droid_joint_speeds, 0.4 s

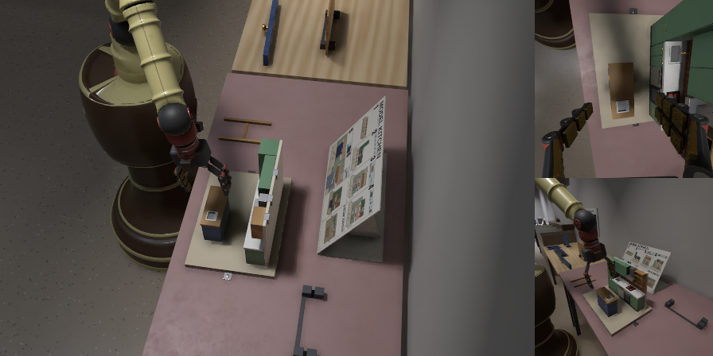R joints 69 16 22 93 13 44 23, 291 -546 201, 18 -3 -98, 97 -18 19, 106. Torso joints 219. Base. Camera 476 -1524 1511, -1 61 -79, 100 -2 -2

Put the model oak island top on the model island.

[0.35, -0.30, 0.12, 0.18, 0.97, 0.04, -1.04, 0.00, 0.000, 0.000, 0.000, 0.000]
